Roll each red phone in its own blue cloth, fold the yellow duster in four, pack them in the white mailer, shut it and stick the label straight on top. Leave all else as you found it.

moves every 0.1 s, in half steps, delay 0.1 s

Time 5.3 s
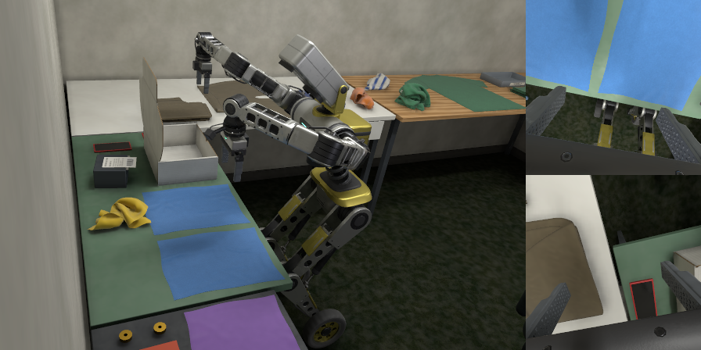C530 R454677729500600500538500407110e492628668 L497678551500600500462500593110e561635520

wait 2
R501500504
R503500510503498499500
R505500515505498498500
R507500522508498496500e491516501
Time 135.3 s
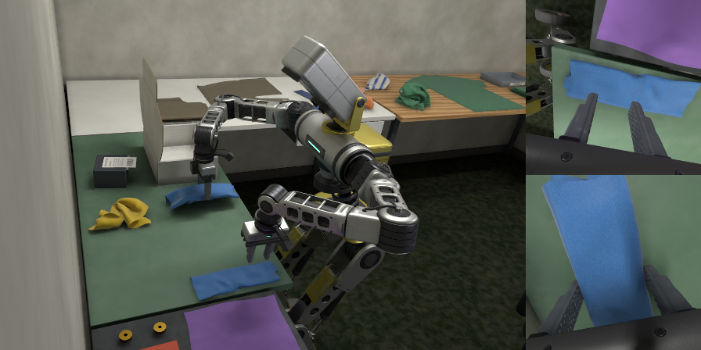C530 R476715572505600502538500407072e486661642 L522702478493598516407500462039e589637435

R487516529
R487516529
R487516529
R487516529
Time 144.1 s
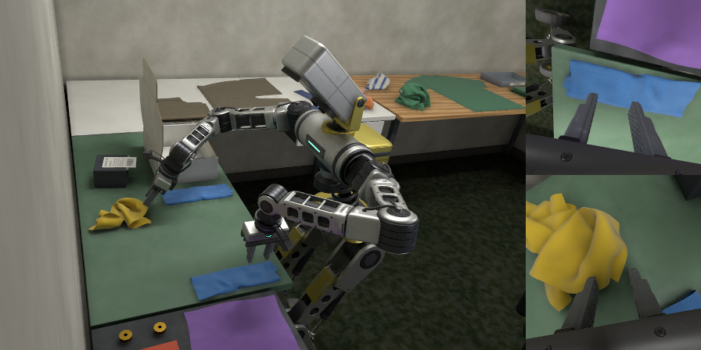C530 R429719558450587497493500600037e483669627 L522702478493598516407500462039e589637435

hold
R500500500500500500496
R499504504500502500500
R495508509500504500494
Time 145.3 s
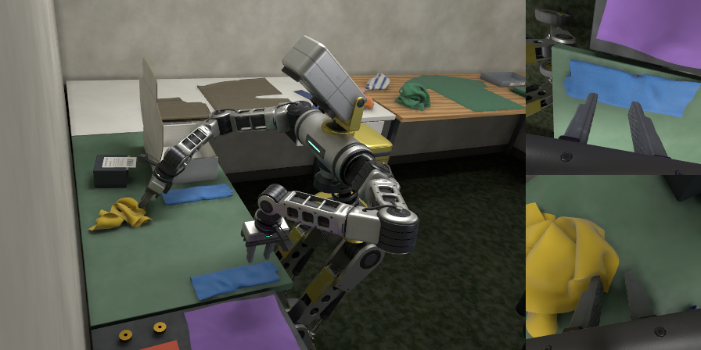C530 R425725562450587500500500600025e483671627 L522702478493598516407500462039e589637435

R496502488
R498502489
R498502493
R499504497
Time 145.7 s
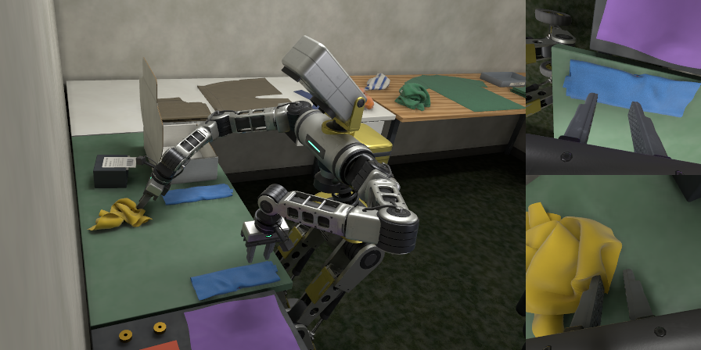C530 R424725560450587500500500600025e483672624 L522702478493598516407500462039e589637435

R498506499
R500506500
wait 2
R500506500501500498496
hold
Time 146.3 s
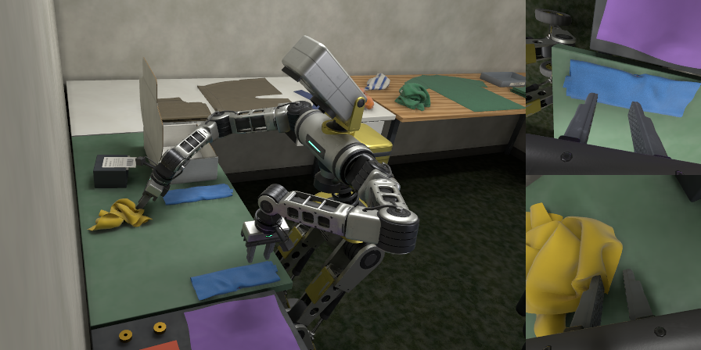C530 R423726559450586500500500600025e483672624 L522702478493598516407500462039e589637435

hold
R501506503500500500495
hold
hold
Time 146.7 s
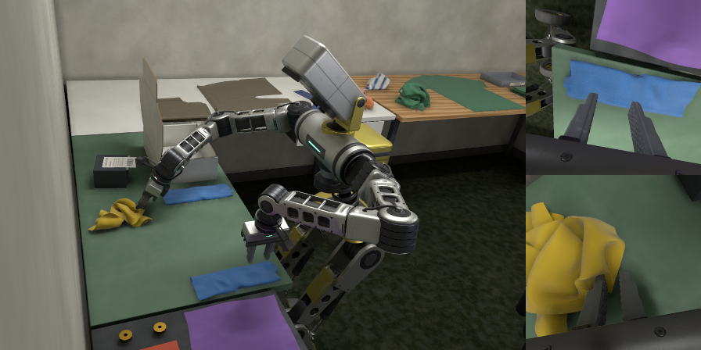C530 R423726559450586499499501600016e483672624 L522702478493598516407500462039e589637435

hold
R501506503503500499495
hold
R501506503501502498497
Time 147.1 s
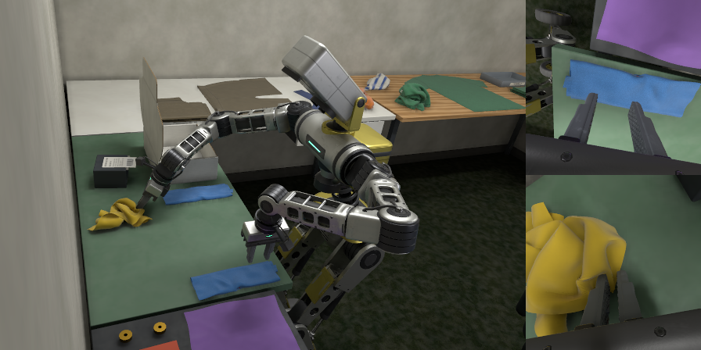C530 R423726559450586499499500600011e483672624 L522702478493598516407500462039e589637435

hold
R499506502501500498497
hold
hold
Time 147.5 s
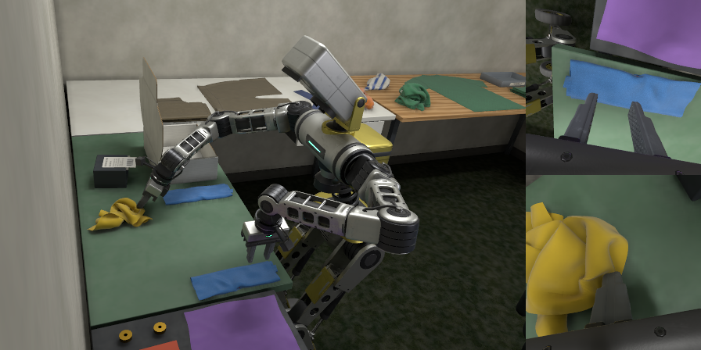C530 R423726559450587499500500600000e483672623 L522702478493598516407500462039e589637435

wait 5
R501504503
R501500503500500500506
R499494502
R499488502500500500520
R500484500
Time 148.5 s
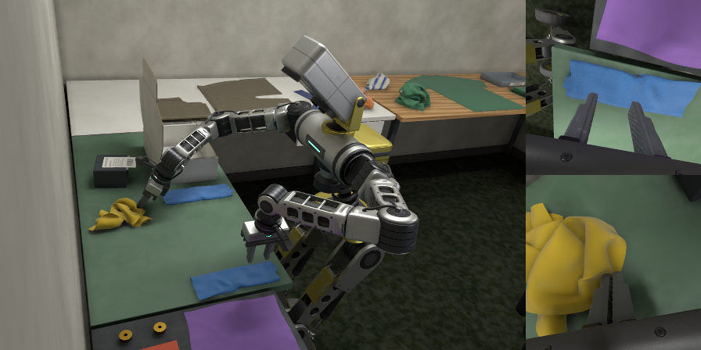C530 R423725559450587499500500600017e483672624 L522702478493598516407500462039e589637435

R503484499500500500521
R503486499
R503488499500500500509
R503490499
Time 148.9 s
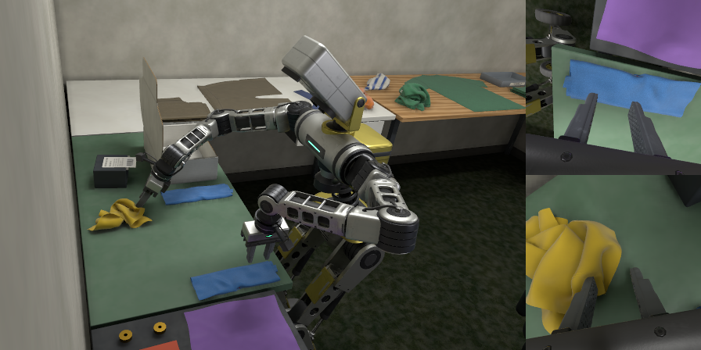C530 R424722559450587499500500600050e482670624 L522702478493598516407500462039e589637435

hold
R500498500
hold
hold
R499498491500500500503e495492490
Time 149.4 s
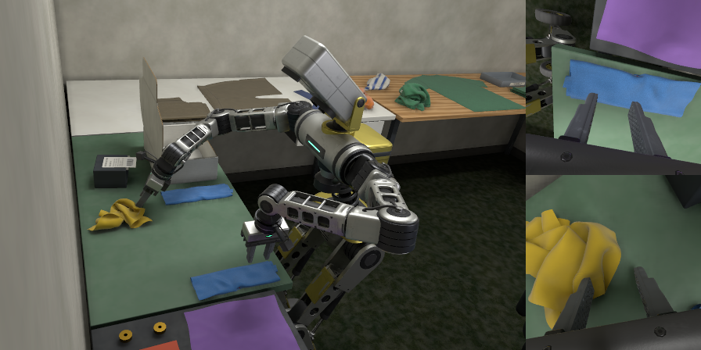C530 R424720559450587499500500600050e482670624 L522702478493598516407500462039e589637435

R499494480500500500508
R498490470
R498492465502500501504
R498494463
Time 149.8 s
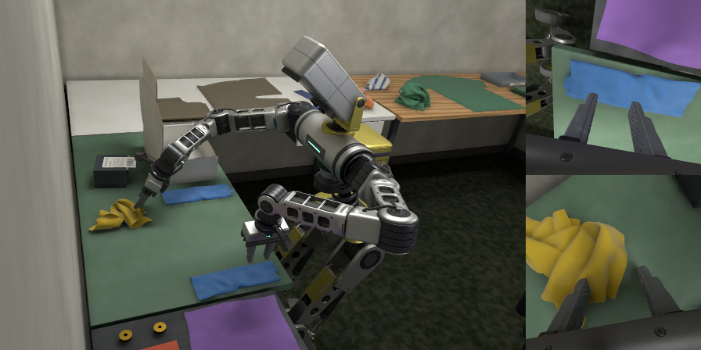C530 R424719554450587499500500600062e481669621 L522702478493598516407500462039e589637435

R496498469500500500500
R495508479
R494518487
R493524491
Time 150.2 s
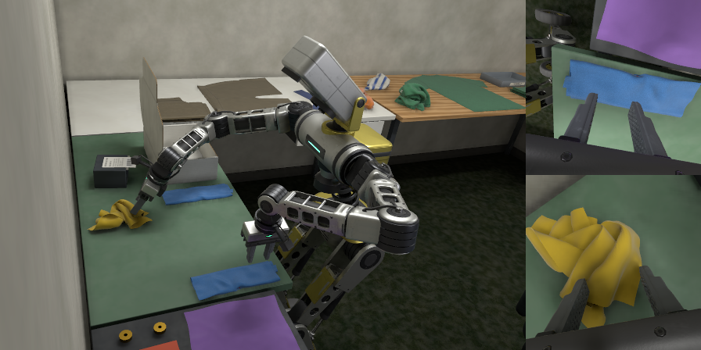C530 R423720548450587500500500600062e481669614 L522702478493598516407500462039e589637435

R492522493
R496518494
R498514495
hold
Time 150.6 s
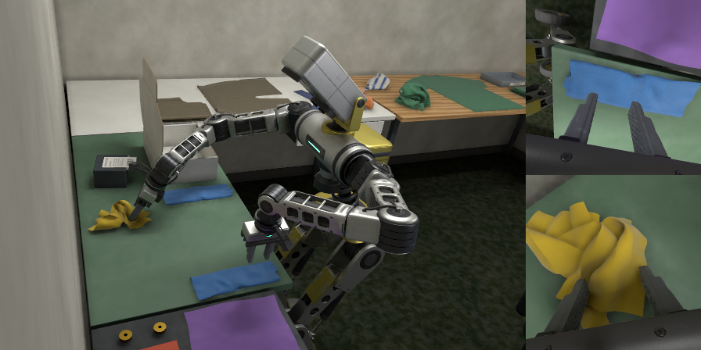C530 R421724547450587500499500600062e481670611 L522702478493598516407500462039e589637435

R498502499
hold
hold
R500500500500500500494
hold
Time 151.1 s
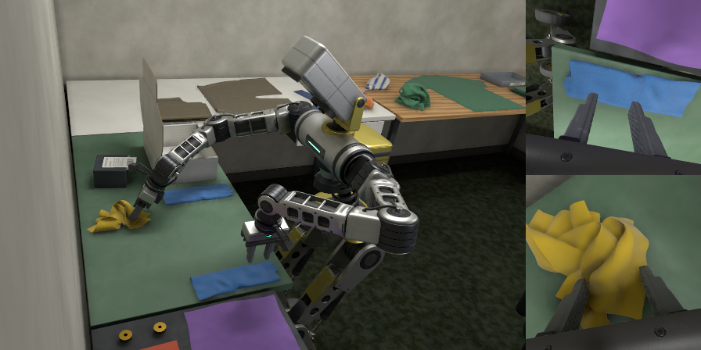C530 R421724546450587500499500600060e481671611 L522702478493598516407500462039e589637435

R499502502500500500494
hold
hold
R500500500500502500494
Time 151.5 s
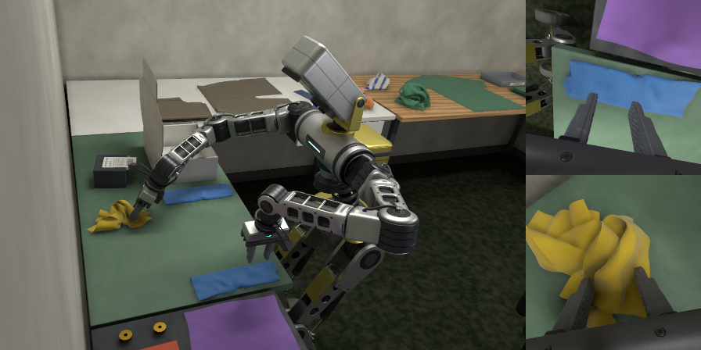C530 R421725547450587499499500600050e481671611 L522702478493598516407500462039e589637435

hold
R500500500500500500494
hold
R500502500500500500497
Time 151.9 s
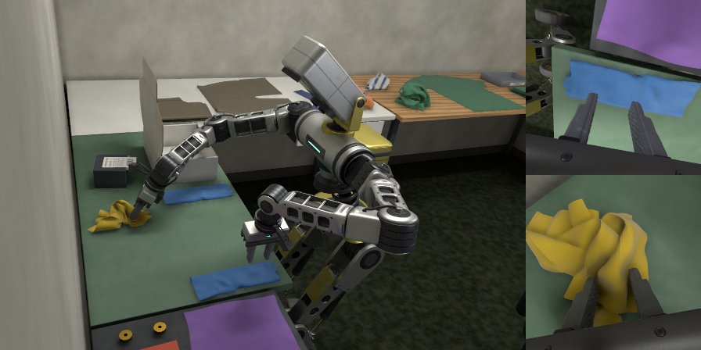C530 R421724547450587500500501600038e481671611 L522702478493598516407500462039e589637435

hold
hold
R500500500502500501494
hold
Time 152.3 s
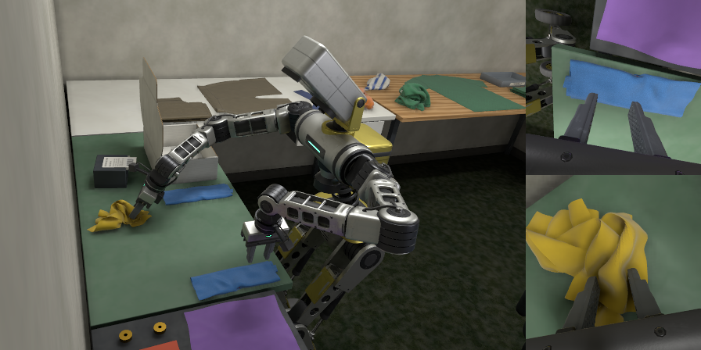C530 R421725547450586500500501600029e481671611 L522702478493598516407500462039e589637435

R500500500501500498494
hold
R500500500500500500497
hold
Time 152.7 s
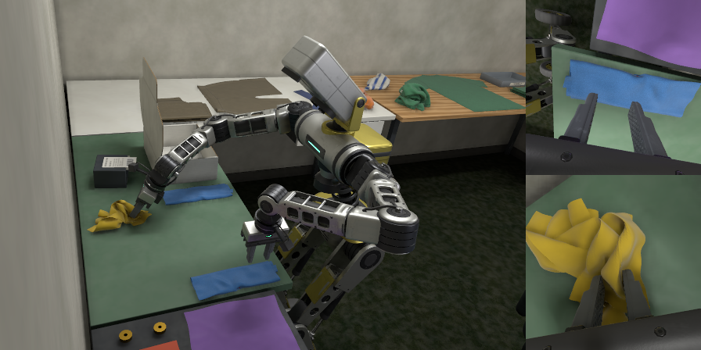C530 R421725547450587500500500600020e481671611 L522702478493598516407500462039e589637435

hold
R500502500500500500494
hold
R500500500500500500495
